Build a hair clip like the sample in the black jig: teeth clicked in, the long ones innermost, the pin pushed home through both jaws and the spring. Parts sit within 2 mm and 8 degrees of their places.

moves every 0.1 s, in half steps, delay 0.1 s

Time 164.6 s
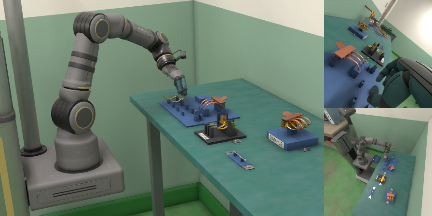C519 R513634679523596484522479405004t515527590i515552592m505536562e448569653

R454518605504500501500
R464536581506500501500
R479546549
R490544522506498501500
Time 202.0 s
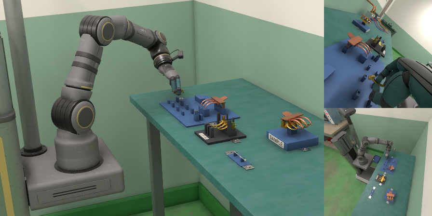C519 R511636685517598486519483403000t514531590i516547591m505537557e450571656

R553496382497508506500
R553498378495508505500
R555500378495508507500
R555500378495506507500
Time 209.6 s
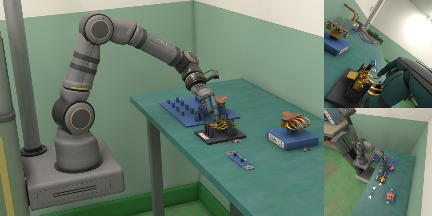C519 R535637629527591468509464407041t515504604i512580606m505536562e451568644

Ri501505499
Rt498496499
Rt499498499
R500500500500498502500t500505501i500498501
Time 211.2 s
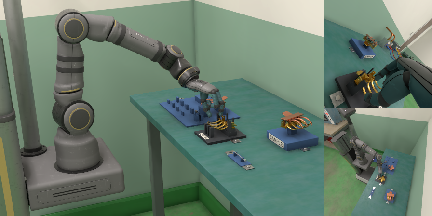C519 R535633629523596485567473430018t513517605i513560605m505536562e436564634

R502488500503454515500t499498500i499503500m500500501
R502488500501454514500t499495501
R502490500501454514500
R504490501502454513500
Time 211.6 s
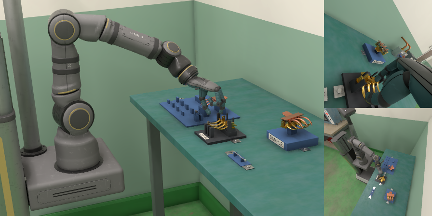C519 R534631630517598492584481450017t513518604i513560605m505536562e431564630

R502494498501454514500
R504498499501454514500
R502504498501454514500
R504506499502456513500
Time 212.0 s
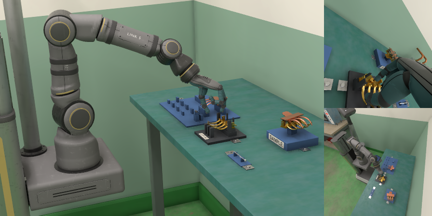C519 R535631630510599497597490477018t513518604i513560605m505536562e429564628

R502506500500466510500
R502506500501478506500
R502506500
R502506500
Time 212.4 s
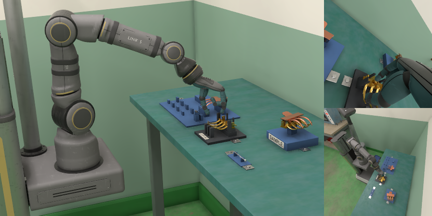C519 R535632630506600499599494491018t513518604i513560605m505536562e431564627

R502504500500498500500
hold
hold
hold
R500508498
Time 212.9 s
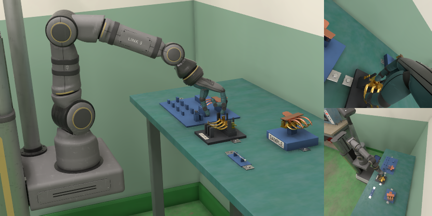C519 R535632630506600499600494493018t513518604i513560605m505536562e431564627

R498518498
R498522498
R500522500500498502500
R500516500500494500500
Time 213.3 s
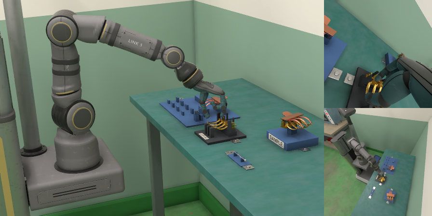C519 R534635630506600499600494493018t513518604i513560605m505536562e431564627

R500512500500488500500
R498508500500486500500
R498506500500486500500
R498504500
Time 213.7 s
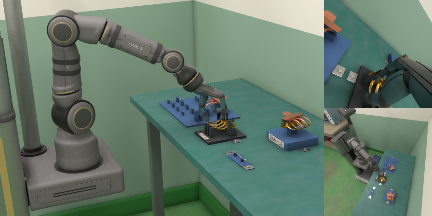C519 R534637630506600500600494500018t513518604i513561605m505536562e432564627

hold
R500502500
hold
Ri500500501
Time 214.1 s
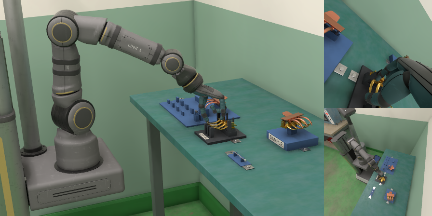C519 R534637630506600500600494502018t513518604i512561605m505536562e432564627

hold
hold
hold
R500502500i501499500
R500502502
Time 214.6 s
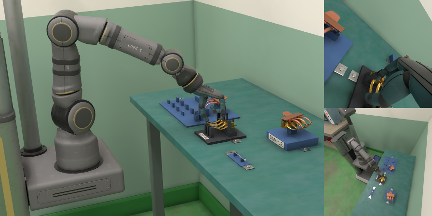C519 R534637630506600500600494502019t513518604i512562606m505536562e432564627

hold
hold
Ri500499499
hold
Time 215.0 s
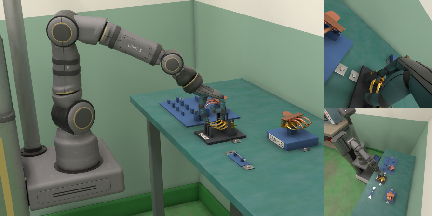C519 R534637630506600500600494501019t513518604i513562606m505536562e432564627

Ri500498499
R500502500500498502500i501498500
R498506502t500501500i501499500
R498508502499496504500t501505499i501495499m500500499
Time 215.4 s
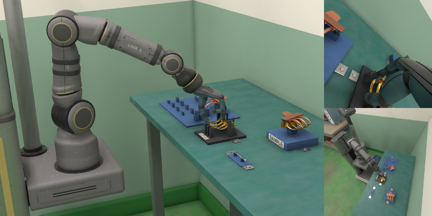C519 R534638630506600500600494502019t513518604i512562605m505536562e432564627

R497508504t501507499i501493499m500500497
R497510504501496504500
R495510503501496504500i501493499m500500497
R493510505t500502500m500500497
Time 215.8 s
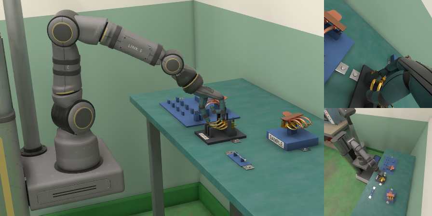C519 R534638630505600500600495503013t514523603i512562605m505536560e432564627

R493512505499496504500
Rm500500497
R493510505t499498500i501495500
R497506506500502502500t499497500i501496500m500500499
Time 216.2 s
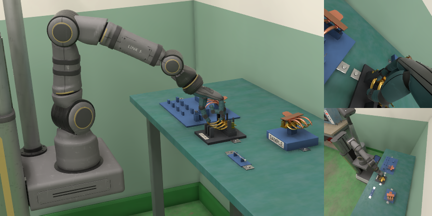C519 R533638630504600500600496504011t514525603i512562605m505537556e432564627

R502500502500508500500t499496501m500500501
R507492503500514500500i501496500m500500502
R508484501500520500500m500500503
R508476501500518500500
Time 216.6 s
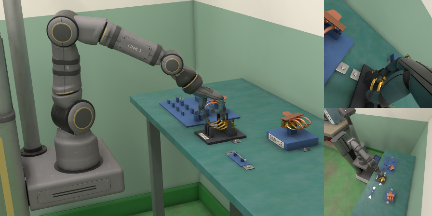C519 R534638630505600500600495501015t513522604i512562605m505536557e432564627

R504470501500512498500t500499500i501498500m500500502
R506470489495502503500i501500500
R511478472490492512500t500496500i500503500m500500502
R516488456484486521500t500494500i500505500m500500503
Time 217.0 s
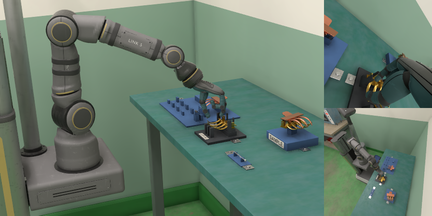C519 R534634630505600499600495493015t513520604i513560605m505536559e431564627

R517492452481482525500t500493500i500505500
R514500460482482521500
R509510475
R504518489t500499500
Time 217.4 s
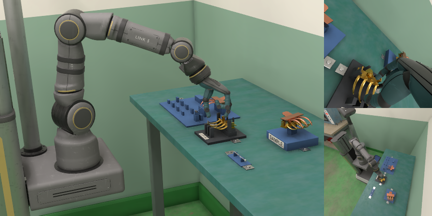C519 R536632623493599490600507502024t513514604i513565605m505536562e438564631

R501520496
R500518500500498500500
R500514500500496500500
R498512502500494502500
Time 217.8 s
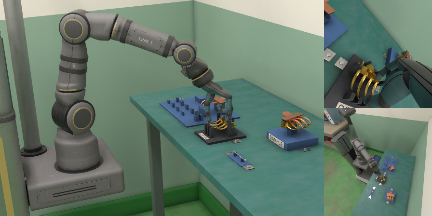C519 R536635621491599487599510504025t513513604i513565605m505536562e440565633

R498508502500494502500
R498506502
R500504500500496500500
hold
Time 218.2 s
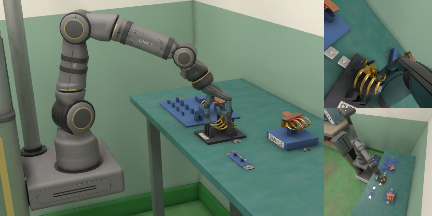C519 R536636621491599487599510507026t513513604i513566605m505536562e440565633

Ri500499501
hold
hold
R498506502500500502500
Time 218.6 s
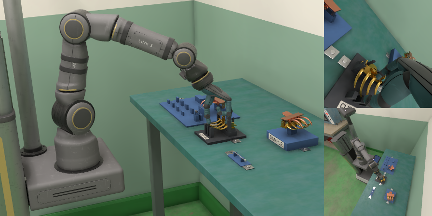C519 R536636621491599487599510508025t513513604i512566605m505536562e440565633

R498508502499498504500
R497510504
R495510503501496504500i501499500
R495512503
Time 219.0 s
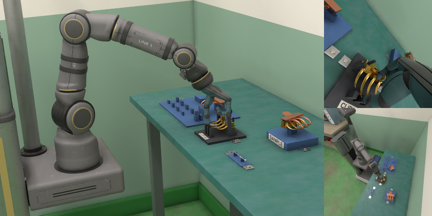C519 R536637621491599486599510509026t513513604i512566606m505536562e440565633

R495514503501496504500i502499500
R495514503
R493514503i503498500
R493514503499498504500
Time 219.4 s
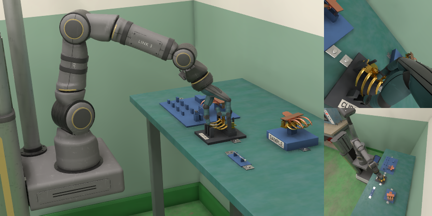C519 R536637621491599487599510510026t513513604i511567605m505536562e440565633

Ri503497500
R500506502499502504500t500501500i503497501
R506498501500508502500t500506500i502494501m500500499
R508490500500512500500t500510499i502490500m500500497
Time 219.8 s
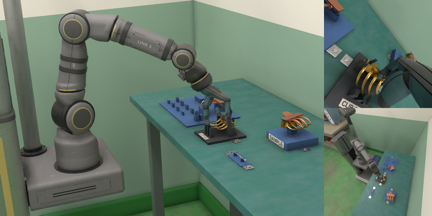C519 R535637621491599486599510510027t513513604i511568605m505536562e440565633

R508482500500512498500t501511499i502488499
R504474499t500506499i501492499m500500497
R502468500502502500500t500493500i500503500m500500503
R500476502506488503500t499490501i499508501
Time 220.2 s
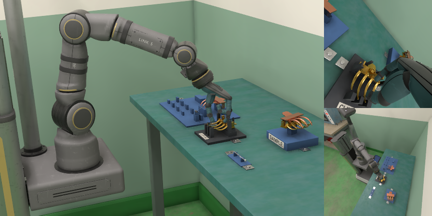C519 R536634621491599487599509504011t514523603i513558605m506536559e439565633

R499488504511476506500
R499496506513466507500
R499500508515462507500
R498498510517460505500
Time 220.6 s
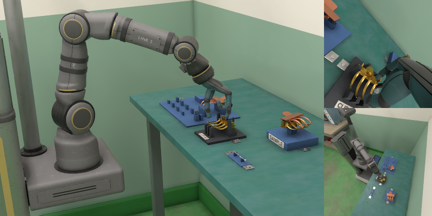C519 R536632622490599491598511515025t513514604i513566606m505536563e441565633

R498500510517460505500
R499500508517460505500
R499500506517460505500
R499500506517460505500
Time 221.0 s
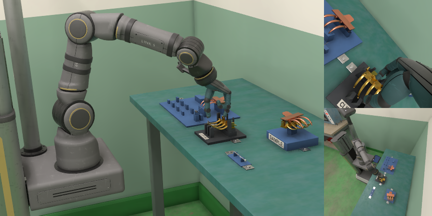C519 R536632624488599497592512537025t512513605i512566606m505536563e445566634

R499502506515462505500
R499508504511472504500
R500516502
R500520500
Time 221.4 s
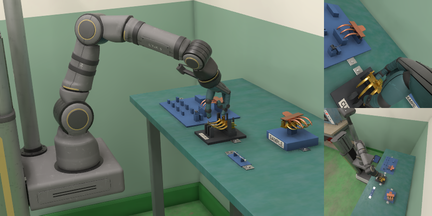C519 R535632625485599504581510558025t512513605i512566606m505536563e453568635

R500520500
R500516498500502500500
R500512498500506500500
R498510498500508502500
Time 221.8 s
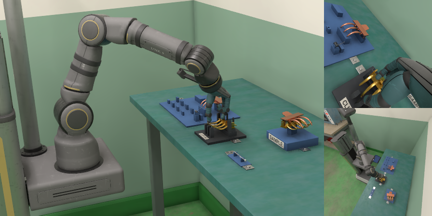C519 R535635625485599504580510559025t512513605i512566606m505536563e453568635

R498508498
R498506498498504502500
Ri500499500
hold
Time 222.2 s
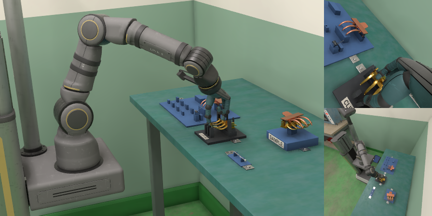C519 R535636625485599505582510556026t512513605i513567605m505536563e453568635

Ri500498500
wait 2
R501506496500502502500
R501510496500504502500i500497500
R499512494
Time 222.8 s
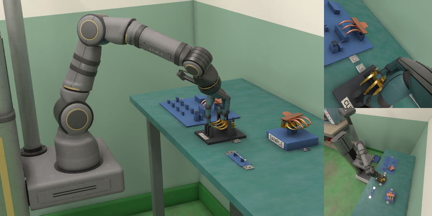C519 R535636625485599504583510555026t512513605i513567605m505536563e453568635

R499512494497504504500
R497514493
R497516493497504506500
R498518491
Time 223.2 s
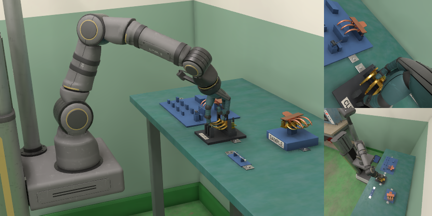C519 R535636624485599505584510554026t512513605i513567605m505536563e453568635

R498518491497504506500i499496500
R496518491
hold
R499512496497496504500i499494499
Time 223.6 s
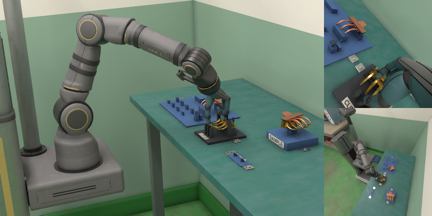C519 R535636624485599505584510553027t512513605i513568605m505536563e452568635

R504504501500492502500
R506496503500488502500
R503486505500488502500i499493500
R504476503
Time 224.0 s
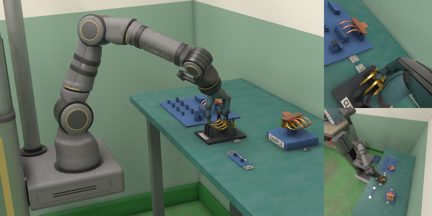C519 R535636624485599505582510557025t512513605i512564605m505536563e453568635

R502470500500494498500t500503500
R509478483500492490500t501504500i501498500
R515490466500488478500t501514498i502488498m500500498
R521500453501484472500t500501500i501500500m499500500
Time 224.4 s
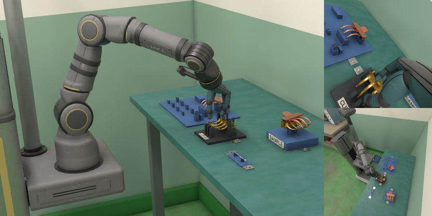C519 R536632623489599504579506562016t513518604i513558605m506536562e453568634

R521504453502482470500t500509499i501493499m500500499
R514512468500486478500t499496500i499506501m500500501
R507518483t500497500i499505501
R503522496
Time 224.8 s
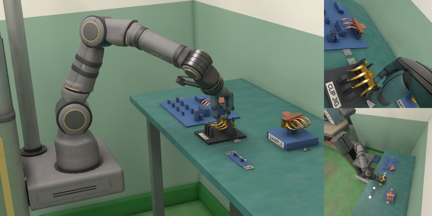C519 R539633617503600504574496568013t513521604i513557605m505536562e455569633

R500520498500502498500
R500516500500508500500
R498512498500512500500
R498510500500514500500
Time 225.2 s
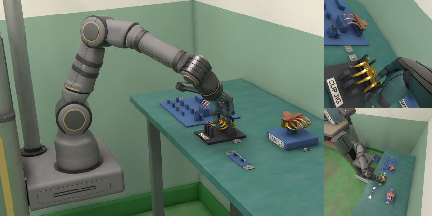C519 R539637617504600503575495566018t513518604i513561605m505536563e455569633

R498508498500512500500
R498506498500508500500
hold
hold
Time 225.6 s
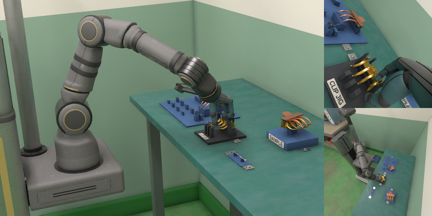C519 R539638616504600503579495562019t513518604i513562605m505536563e453568633

hold
R500504498500502502500
R501506496500504502500i500499500
R501508496498506502500
R499508496
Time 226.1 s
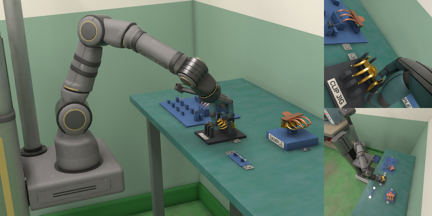C519 R539638616504600503579495561019t513518604i513562605m505536563e453568633

R499508494498504502500i500498500
R500508492
R500510492497504504500
R500512492t500505500i500493499m500500499
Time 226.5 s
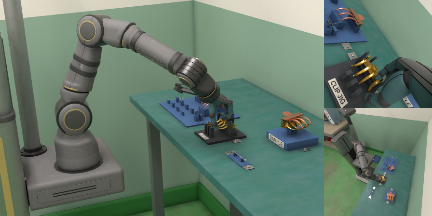C519 R538638616504600503580495559019t513517604i513563606m505536563e453568633

Rt500510499i500488498m500500497
R499510494t501514497i501483496
R503504496500494500500t501510498i501484497m500500497
R504498501502488500500t501502499i501488498m500500497
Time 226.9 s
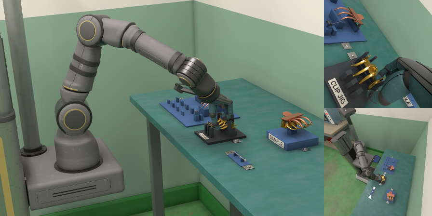C519 R538638616504600502581496559012t513525603i514563605m505536560e453568633

R506488501502480500500t500496501i500492499
R504480503500480500500t500494501i500495499m500500497
R502470500500484500500t500494501i499498499
R502466500t500492502i499504501m500500505
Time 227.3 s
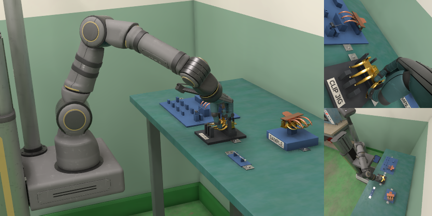C519 R539637616504600503576495565008t513526603i514557605m505537557e455569632

R502466500m500500505
R502468500m500500505
Rt500498500i500501500
R500488500
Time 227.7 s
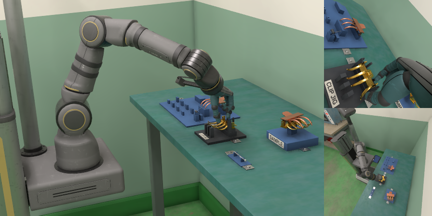C519 R539632616504600504573495568017t513519605i513561606m505536561e454569632

hold
hold
hold
R499500504502514498500t500504500i500497500
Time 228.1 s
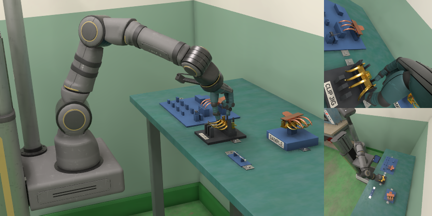C519 R539630616503600504573495568018t513518605i513561605m505536562e454568632

R496502509504530499500t500505500i500495500
R493500515506542499500t500502500i500497500
R490500519508546500500t501509498i501491498
R490500522508548500500t500502500i500498500
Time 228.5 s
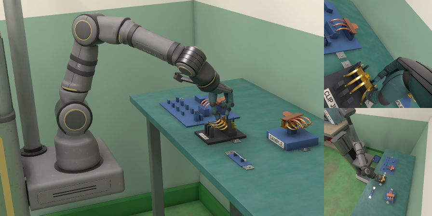C519 R539630618505600505583493555013t513521605i513557605m505536562e450567632

R487500526508548500500t500507498i501493498
R484500530508548500500t499498501i499502501
R482500533508548500500
R481500537506548499500
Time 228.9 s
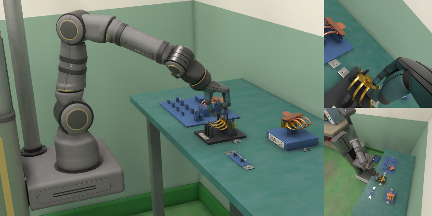C519 R536630622507599508595491530007t513525604i513553605m505536562e439564630

R480500543506548499500
R479500545507546497500
R479500545509546498500
R477500545509548498500
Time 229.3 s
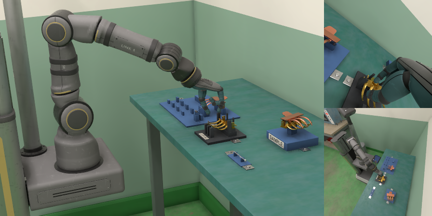C519 R533631629510599510599489504010t512523605i513555606m505536562e429564628

R477500545508548500500
R477500545508548500500
R479500547508548500500
R479502547508548500500
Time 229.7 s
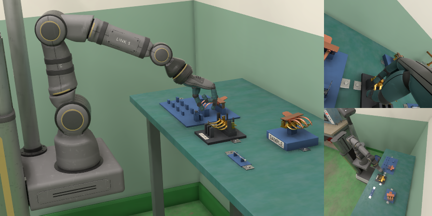C519 R529630637514598511597489477010t512523605i513555606m505536562e423564631

R479502547508548500500
R480502543509548498500
R480500541509548498500
R480500539509548498500
